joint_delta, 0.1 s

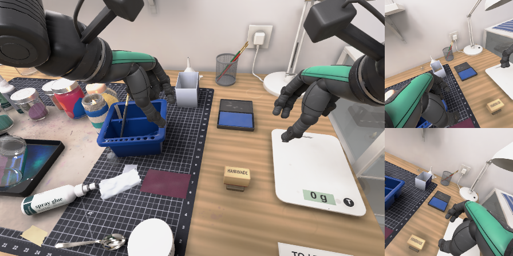R joints 101 59 -70 133 -112 78 -100, 478 -87 178, 0 30 -95, 100 0 0, 47, tips 15 15 124, 23 77 125, 6 77 125, -10 41 66, -22 39 59. L joints 101 71 -68 135 76 -71 74, 469 127 195, 0 -37 -93, -100 1 0, 33, tips 15 -14 124, 16 -79 125, 6 -44 74, -10 -40 66, -21 -39 60. Torso joints 140. Camera 205 17 415, 70 16 -70, 18 -98 -5

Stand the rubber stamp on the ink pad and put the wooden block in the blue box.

R452523485528454436537493t500507499i500496499m500496499r500500499l501500500 L442482467530407575588502t500502500i500499500m500500500r500500500l500500500 T499
